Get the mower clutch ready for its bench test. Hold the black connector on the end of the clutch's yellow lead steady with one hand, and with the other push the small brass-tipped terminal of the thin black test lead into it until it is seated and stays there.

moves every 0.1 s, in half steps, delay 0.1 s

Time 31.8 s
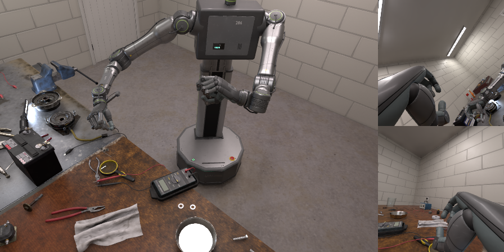C541 R417704469548558434481433428012t520534628i521577630m507551588r488548579l474547571e404684606 L515649470412547504545588484012t520466628i521423629m507448589r488452578l475453571e602675533

R504496503 L505496506
R504494503 L505494506
hold
L503496505
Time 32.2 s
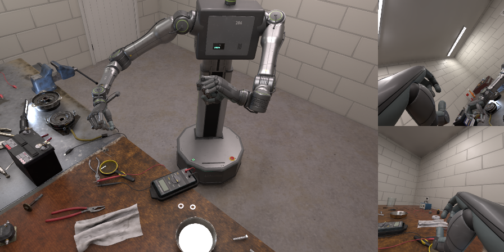C541 R417704469548558434481433428012t520534628i521577630m507551588r488548579l474547571e404684606 L515649470412547504545588484012t520466628i521423629m507448589r488452578l475453571e603675533

hold
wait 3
R497498508501502497500
R489498514501504497500
R479498521502508495500
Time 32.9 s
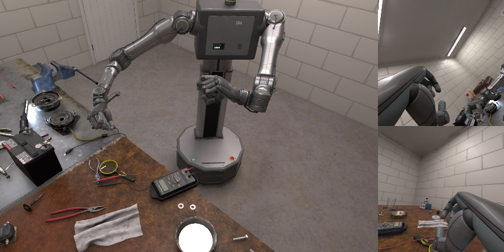C541 R417703469548558434481433428012t520534628i521577630m507551588r488548579l474547571e403683606 L515649470412547504545588484012t520466628i521423629m507448589r488452578l475453571e603675533

R472496529504510494500
R463498535507514492500
R458500542509516491500
R453504546510518489500
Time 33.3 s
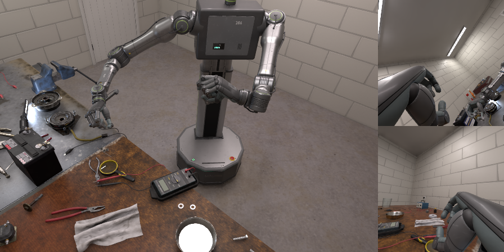C541 R412704473546558433475436428012t520534628i521577630m507551588r488548579l474547571e401680611 L515649470412546504545588484012t520466628i521423629m507448589r488452578l475453571e603675533

R450506552512520488500
R448512558516522488500
R446516563520524486500
R448520569523524487500
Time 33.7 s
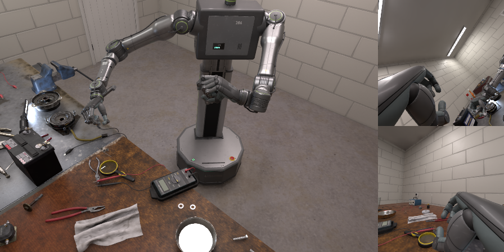C541 R403705480543560432462443427012t520534628i521577630m507551588r488548579l474547571e397674618 L515649470412546504545588484012t520466628i521423629m507448589r488452578l475453571e603675533

R451526574524524486500
R455530579529524486500
R459534586532524487500
R467538589534524488500
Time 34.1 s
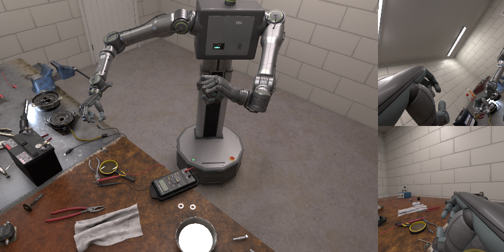C541 R394710490538566435448457426012t520534628i521577630m507551588r488548579l474547571e394665626 L515648470412547504545588484012t520466628i521423629m507448589r488452578l475453571e603675533

R472540591534522488500
R482540588534520488500
R486538584535518490500
R491534579533516491500
